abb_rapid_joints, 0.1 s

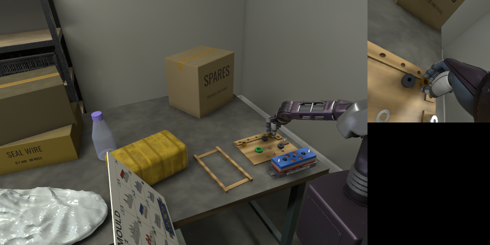R joints 101 28 -118 69 75 -48 60, 671 -156 30, 0 0 -100, 99 -11 0, 13, tips 13 27 104, 21 55 105, 5 52 104, -8 33 50, -18 33 45. Torso joints 480. Base. Camera -256 405 741, 84 -14 -52, -20 -98 -7
MoveAbsJ [100.5,27.5,-118.3,68.7,74.8,-48.3,59.7], vmax, fine, tool0;
g_MoveTo 13.4;
Set_thumb [12.6,27.1,104.2];
Set_index [20.7,54.8,105.1];
Set_middle [4.9,51.5,104.1];
Set_ring [-8.0,33.4,50.1];
Set_little [-17.6,33.2,45.4];
Set_torso [480.4];
Set_base [0.0,0.0,0.0];

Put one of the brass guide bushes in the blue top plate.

MoveAbsJ [102.2,28.5,-119.1,71.5,74.5,-49.1,61.6], vmax, fine, tool0;
g_MoveTo 0.6;
Set_thumb [14.6,43.5,98.6];
Set_index [18.8,44.4,101.6];
Set_middle [4.5,45.7,101.7];
Set_ring [-8.0,33.5,48.9];
Set_little [-17.3,33.2,44.2];
Set_base [0.1,0.0,0.0];
